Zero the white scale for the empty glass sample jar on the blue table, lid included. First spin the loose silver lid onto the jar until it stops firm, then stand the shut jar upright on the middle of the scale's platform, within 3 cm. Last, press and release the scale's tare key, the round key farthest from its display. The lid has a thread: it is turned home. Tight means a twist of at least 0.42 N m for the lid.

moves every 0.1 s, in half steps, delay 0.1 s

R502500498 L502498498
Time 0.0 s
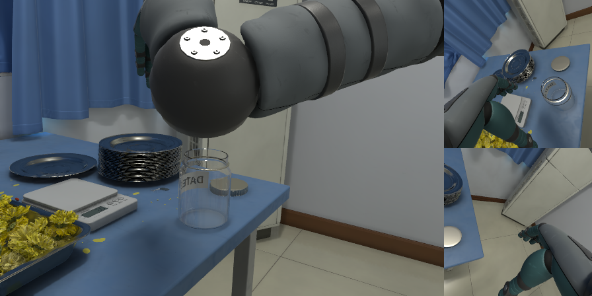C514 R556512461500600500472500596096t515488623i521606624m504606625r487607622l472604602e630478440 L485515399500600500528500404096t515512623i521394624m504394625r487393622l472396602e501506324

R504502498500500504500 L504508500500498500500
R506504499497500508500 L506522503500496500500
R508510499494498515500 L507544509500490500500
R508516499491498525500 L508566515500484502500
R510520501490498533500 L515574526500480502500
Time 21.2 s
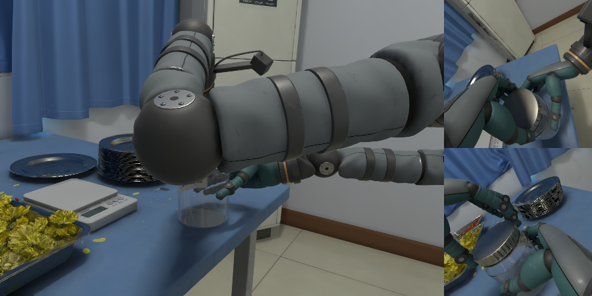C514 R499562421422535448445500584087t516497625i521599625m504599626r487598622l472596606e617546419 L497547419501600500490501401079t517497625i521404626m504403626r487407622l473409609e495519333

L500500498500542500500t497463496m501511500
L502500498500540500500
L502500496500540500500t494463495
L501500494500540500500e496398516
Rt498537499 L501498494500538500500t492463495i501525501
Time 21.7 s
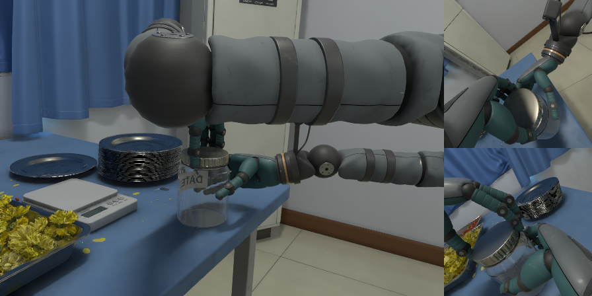C514 R499562421421535449446500584087t516497625i521599625m504599626r487598622l472596606e617547418 L497547420501600500454500411079t520497625i520403626m503404625r487407622l473409609e493507335

L502498496500536502500
L504498496502530502500t489464495i502526501
L505498495502520500500
L505498495500510500500t487464495m503511500
Rt496537499
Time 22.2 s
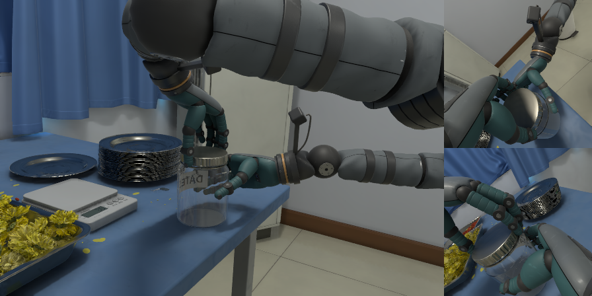C514 R499562421420535451447500585087t517497625i521599625m504598626r487598622l472596606e617548417 L496547420501600501437501423078t521497625i519403625m503404626r487407622l473409609e493493340

Lt486464495i503526501
Rt497521501i500487502m500494500r500497500
R505498493t500502500i500499500m500499500r500499500 Lt485464495
R507498493t500499500i500501500m500501500r500501500l500501500
R507498493t500499500i500501500m500502500r500502500 L505498495
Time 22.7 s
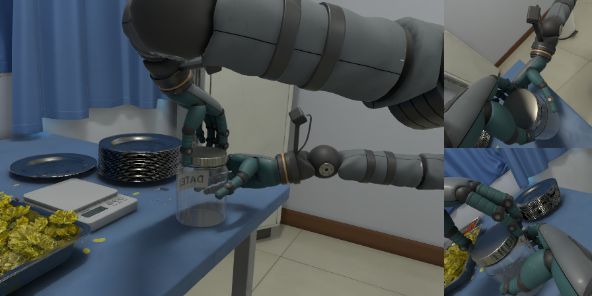C514 R499562422420535451447500585088t516497625i521600625m504599625r487597622l472596606e617548417 L496547420501600500436500423079t512498625i521405626m505403626r487407622l473409608e493493340

R507496493t500496500i500500501m500502500r500504500l500502499 Lt500463496i500522501
R512496497t500496500i500499501m500502500r500504500l500503499 Lt506463496r500506500
R522494505t500494499i501502500m500505500r500506500l500506497 L504496498500500500500t509463497
R535492514t499495498i501503499m500505500r500505500l500507496 L502488498500496500500t511463497i498521500m498513499
R548490524500500500500t499496499i501503499r500504500l500506496 L494474499500488502500t511462496
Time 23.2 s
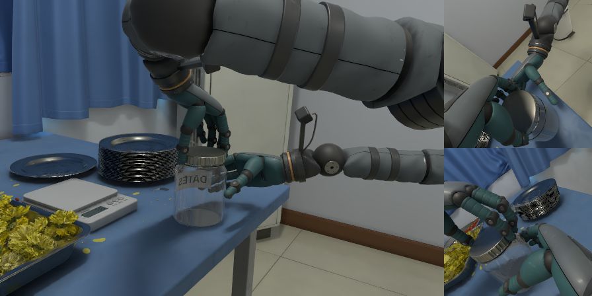C514 R503562423422535448445500583096t516491624i521604625m504604625r487604622l472601604e620546420 L497547419501600500435500424079t506498624i524406626m507403626r487407621l473409608e493493340

R557488531500502498500i500501500m500501500l500503498e548490534 L480460500500476502500m498512499r500502500
R561482533502504496500e553488532 L458452501500464502500t507461496r500499500
R563478533503506494500e554490524 L433452504500452500500i498523501m498512500
R559478533503508494500l500502499e550490520 L417458506500444500500
R553480528503508494500 L411468508500442502500t505463496r501503500
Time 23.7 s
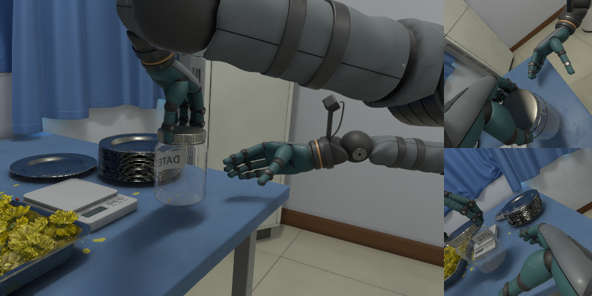C514 R517558431421538452448500585096t515488623i521606624m504607625r487606622l472603603e635545428 L487537421500600499458499409079t513497625i522404626m505403625r487408622l473408608e494491338

R544482523502506496500 L407478507500442502500i499525501r501504500e508460521
R532488516502504498500 L403488507500442502500
R519492508502502498500 L402494509500442502500r500499500
L402498509500442502500
L406498509502444502500
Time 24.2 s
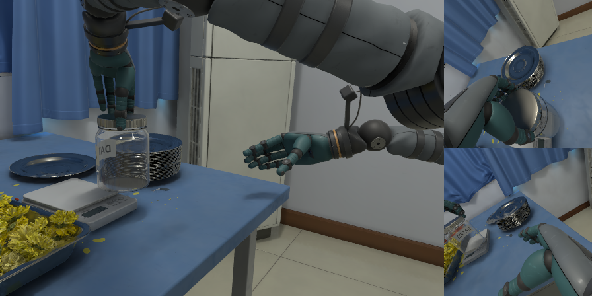C514 R527555438420542457453500588096t515488623i521606624m504607625r487606622l472605602e644544431 L457533423501600499518499402079t515498625i521404626m504403626r488409622l472408608e496483344

L412502508502448502500r500501500l500498499
L427508508500458502500
L447516506500470502500
L470520502502482502500
L486520498502492502500
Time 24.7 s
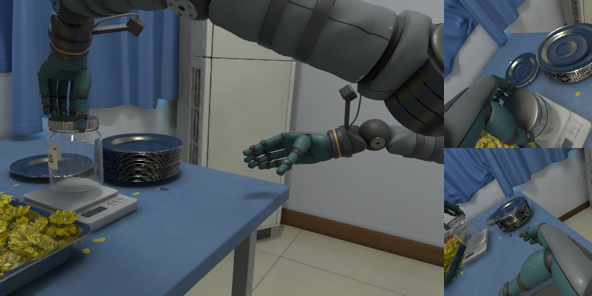C514 R527555438420542457453500588096t515488623i521606624m504607625r487606622l472605602e644543431 L436536426501600499555499417079t515498625i521404626m504403626r487408621l473409609e496483359

L496514498500496502500
L502508498
L504504498
hold
hold
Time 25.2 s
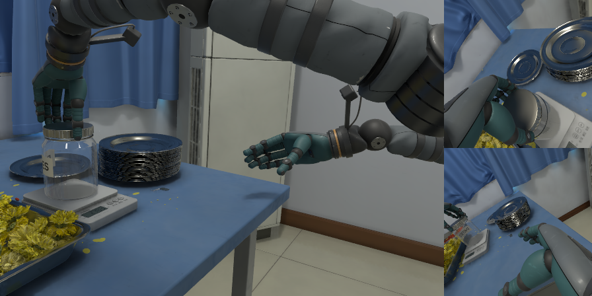C514 R527555437420542457453500588096t515488623i521606624m504607625r487606622l472605602e644543431 L434539426500600499557500418079t515498625i521404626m504403626r487408621l473409609e496485361

hold
hold
hold
hold
hold
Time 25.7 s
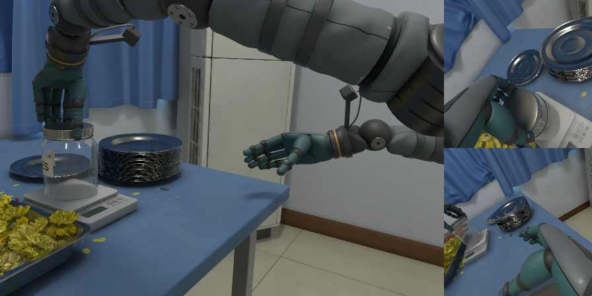C514 R527555437420542457453500588096t515488623i521606624m504607625r487606622l472605602e644543431 L434539426500600500557500418079t515498625i521404626m504403626r487408621l473409609e496485361

hold
Lt502465497i500523501m499510500
Lt501483500i500511501m500505500l500499500
Lt500501500i500500501m501500500r500499500l500499500
L504498496i500499500m500499500
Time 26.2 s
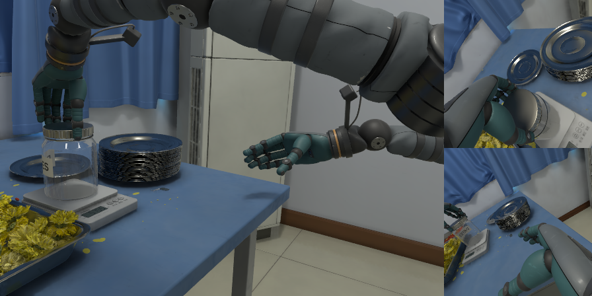C514 R527555438420542457453500588096t515488623i521606624m504607625r487606622l472605602e644543431 L434539426500600500557500418080t515498625i521404626m504403626r488409621l473409608e496485361

L504494496t500501500i500498500m500498500r500498500l500499499
L506486497t500501500i500498500m500497500r500497500l500498499
L508476499t500502500i500498500m500496500r500496500l500496498
L520470498504492504500t500511499i500494499m500493500r500487500l499487494
L534470498505484509500t500512498e514450467
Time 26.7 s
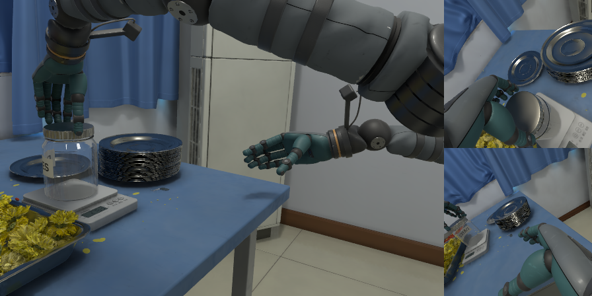C514 R527555437420542457452500588096t515488623i521606624m504607625r487606622l472605602e644543431 L434537426500600499557500418087t515502624i521400626m505400626r487405622l474410609e496484361

L549480498507476511500t500509499i500495499r500491500l499491496
L557492499509472513500t500502499l499494497
L559500497511470513500
L549504496509474511500l499497498
L535506496507482507500i500498499
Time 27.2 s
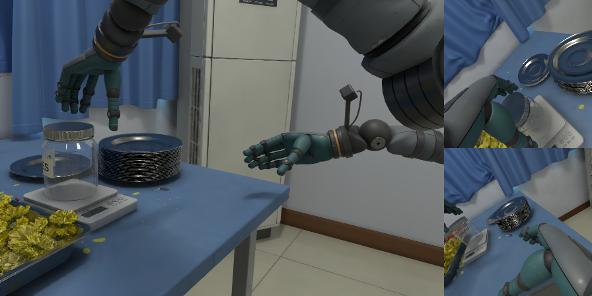C514 R527555437420542457452500588096t515488623i521606624m504607625r487606622l472605602e644543431 L446533426488599506573513433096t515512623i521396625m504394626r487393622l472397603e506464356

L529508495504486502500e532478534
L527508495504486502500e510494503
L527504497505486505500e499498492
L526502499505488507500e499498494
L526502501505488507500
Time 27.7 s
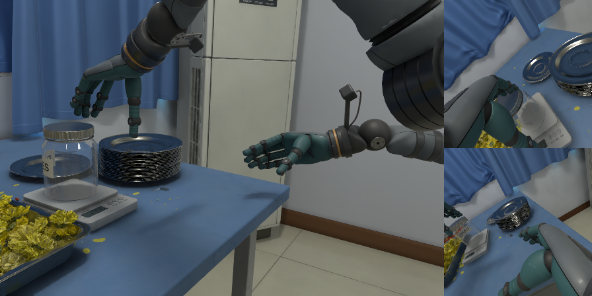C514 R527554437420542457452500588096t515488623i521606624m504607625r487606622l472605602e643543431 L454535425481598508582520446096t515512623i521398626m504394626r487393622l473399604e516455363

L526504501505488507500
L534512498507482509500e485512492
L557526499511470513500e474526501
L562530501512468516500e472534519
L546526499509476513500e475532523
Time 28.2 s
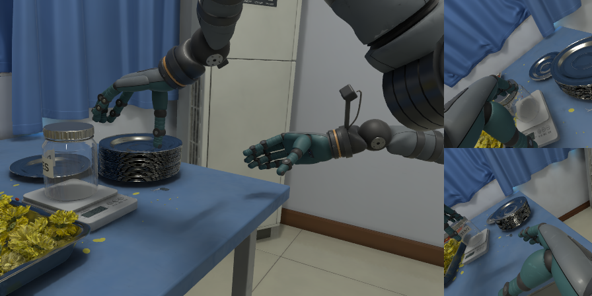C514 R527555437420542457453500588096t515488623i521606624m504607625r487606622l472605602e644543431 L463538426472595510587530462096t515512623i521398626m504394626r487393622l473399604e513457360

L527516497505486507500e482526518
L510508497502494502500e491514509
hold
hold
hold
Lt500499501
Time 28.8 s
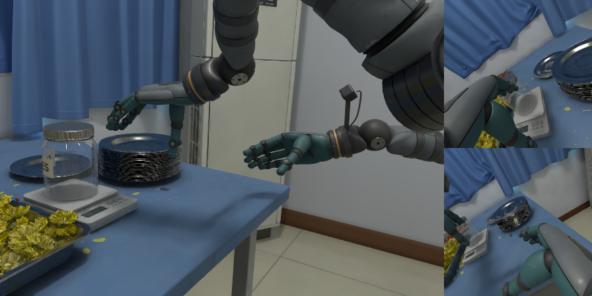C514 R527555437420542457453500588096t515488623i521606624m504607625r487606622l472605602e644543431 L469542426464593511589537474096t515512623i521398626m504394626r487393622l473399604e509462364

Lt508500501i501494498m500498500
Lt539470500i502483493m500488498r500495498l499496498
Lt559439486i504468482m500474493r499486495l497495497
Lt550413466i505465475m500463484r496471484l493488491
Lt508410452i504475479m500469483r496471482l490483486
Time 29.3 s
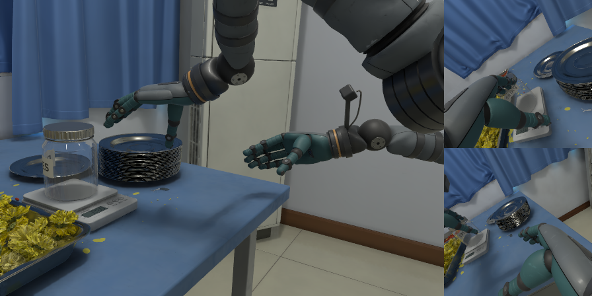C514 R527555438420542457453500588096t515488623i521606624m504607625r487606622l472605602e644543431 L469542426465593510589537474085t565475619i523376615m504376622r487384619l471396602e509462363

Lt484438464m500479484l490483484
Lt485471482m500490491l493487487
Lt490493497i498502502m500498498l497496495
Lt495508507i493526519m499524516r500513509l499502502
Lt489522512i490559526m499578517r502555518l503529516
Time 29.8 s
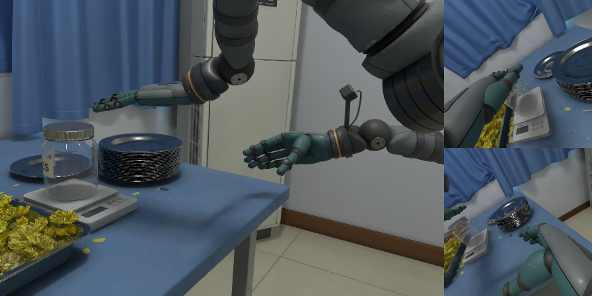C514 R527555438420542457453500588096t515488623i521606624m504607625r487606622l472605602e644543431 L469542426465593510589537474030t561401578i525363604m504349605r483359602l460379588e509462363

Lt480536510i493575519m501601481r505592494l512567507
Lt469544498i498566505m503578456r506584456l516576476
Lt473535493i501540496m502535457r507547447l512553459
Lt481522493i501516497m501507482r503511466l506518466
Lt492509498m500502493l503502485
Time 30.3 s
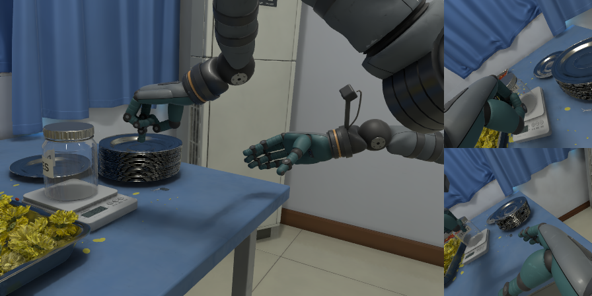C514 R527555438420542457453500588096t515488623i521606624m504607625r487606622l472605602e644543431 L469542426465593510589537474000t531445585i517447626m506455582r490459577l474460576e509462363

Lt498503499i500502499m500500495r500500497l501500494
Lt498502499
Lt498502498
Li500502500
Li500502500
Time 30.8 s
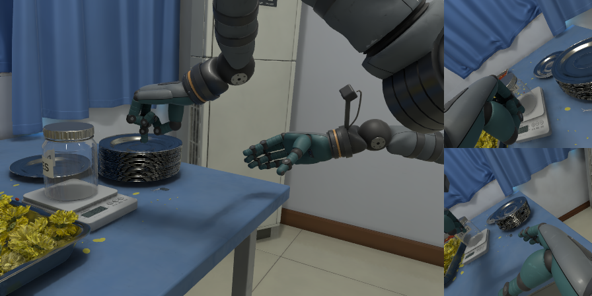C514 R527555438420542457453500588096t515488623i521606624m504607625r487606622l472605602e644543431 L469542426465593510589537474000t522456581i517452624m506456574r490460566l477462560e509462363

hold
Li500499500
hold
hold
L496512498i500498501e484520502
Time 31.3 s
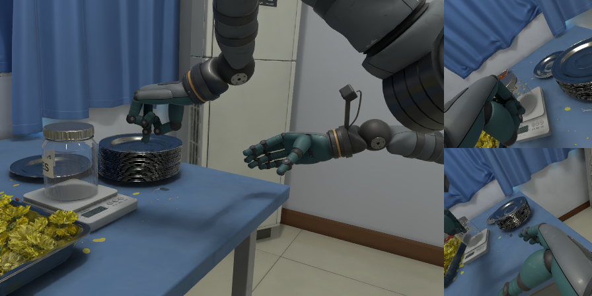C514 R527555438420542457453500588096t515488623i521606624m504607625r487606622l472605602e644543431 L469542426465593510589537474000t521456580i518454624m506456574r490460566l478462560e509462363

L486530498i500498501e468540498
L474552497500498500500e458562499
L466568498e462566512
L464574498e475556523
L470570499
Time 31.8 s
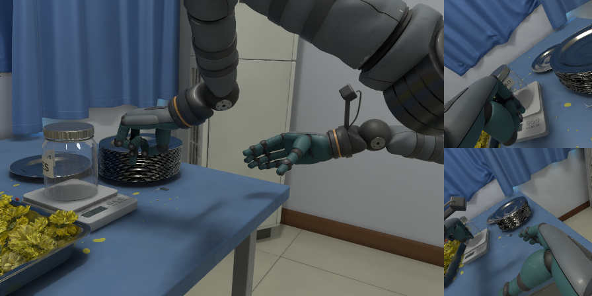C514 R527555438420542457453500588096t515488623i521606624m504607625r487606622l472605602e643543431 L462555426465593510589537475000t521456580i518453624m506456574r490460566l478462560e501474364

L480560498502500502500
L488548497
L496536498
L500526498
L502514500
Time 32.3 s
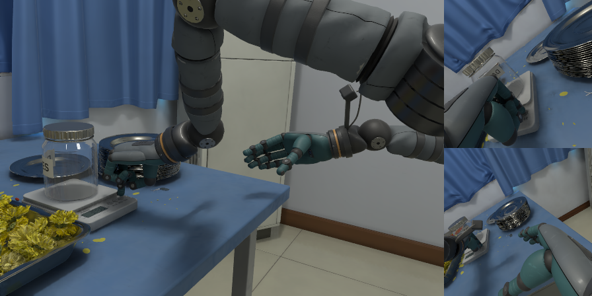C514 R527555438420542457453500588096t515488623i521606624m504607625r487606622l472605602e644543431 L457569426464593510589538475000t521456580i518453624m506456574r490460566l478462560e498484369

L502506500
L502506498i499499500
L502504498
L502494498
L504478496i499498501
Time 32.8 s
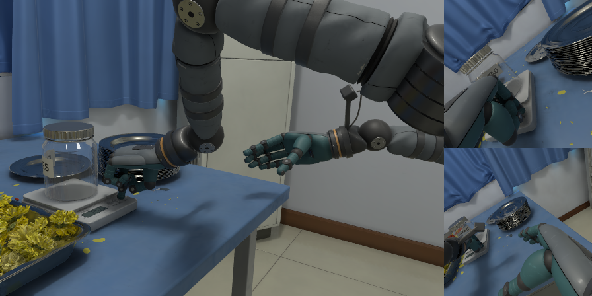C514 R527555438420542457453500588096t515488623i521606624m504607625r487606622l472605602e643543431 L457571426463592511589538475000t521456580i517453624m506456574r490460566l478462560e498486370

L512454497e507470489
L524434499i500498501e512456483
L540422499e514450480
L553418498i500501500e518450480
L556420501e522450484
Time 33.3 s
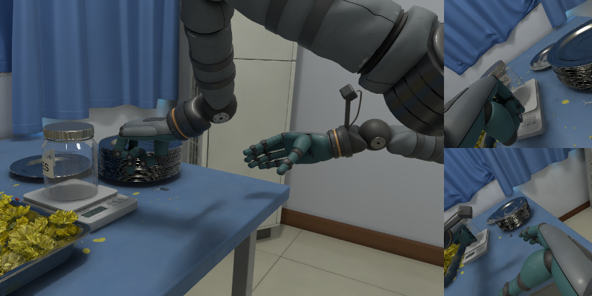C514 R527554438420542457453500588096t515488623i521606624m504607625r487606622l472605602e644543431 L464556426464593511589538475000t521456580i517452625m506456574r490460566l478462560e500477365

L554426500e522458486
L544444499e512478485
L529464497e500498486
L514482500e495504493
hold
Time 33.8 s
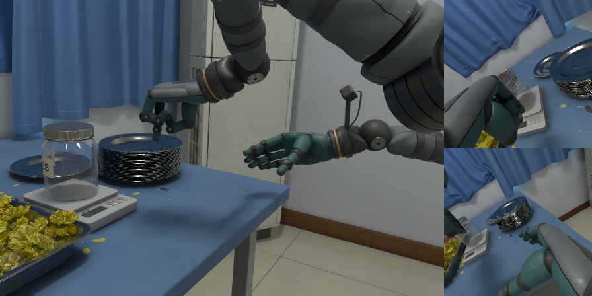C514 R527555437420542457452500588096t515488623i521606624m504607625r487606622l472605602e644543431 L475541426464593510589538475000t521456580i517452624m506456574r490460566l478462560e504468360

hold
hold
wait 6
Lt500499505i499494502m500501502
Lt498505525i499477505m500499517r500501510l501501503
Lt496526542i500460504m498480540r499495533l501503520
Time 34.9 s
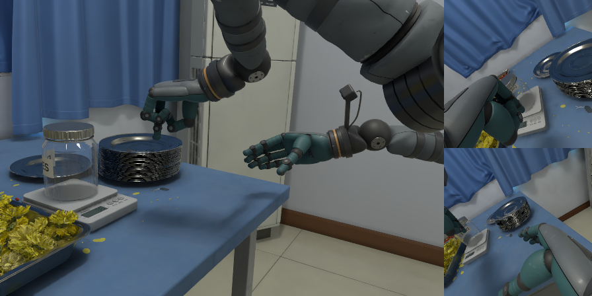C514 R527555437420542457453500588096t515488623i521606624m504607625r487606622l472605602e644543431 L475541426464593510589538475000t521456583i517449625m506457575r490460566l478462560e503468359

Lt495551537i502453499m498455547r498464553l498481543
Lt496549520i504467497m498445534r497437545l494446543
Lt498533503i504477495m500459512r499446524l493433522
Lt499514498m500476501r500468503l497454502
Lm500489499r500486498l499479493
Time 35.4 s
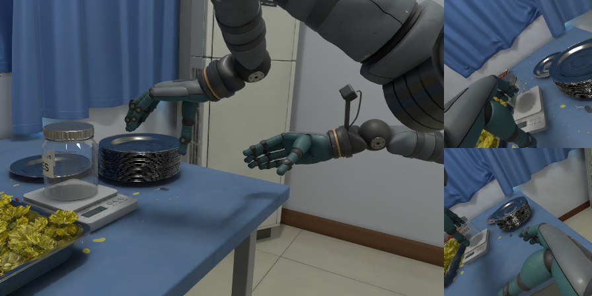C514 R527555438420542457453500588096t515488623i521606624m504607625r487606622l472605602e644543431 L475541426464593510589538475092t515508624i520400626m504402626r488404623l472408608e503468359

Lt500503499r500491498l500493496
Lr500494499
hold
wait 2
Ll501501501
hold
